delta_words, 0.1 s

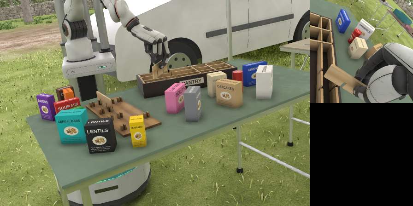R -21 333 1410, 6 100 0, 92 -5 -38, 1, tips 21 56 176, 33 78 178, 9 78 177, -14 60 79, -31 59 72. Base. Camera 491, -4 34 94, 99 12 0

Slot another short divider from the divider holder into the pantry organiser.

R right 4 down 3 away 35 ccw 11 tipright 1 close 1t501517494i498491496m499491496r500500500l501500500
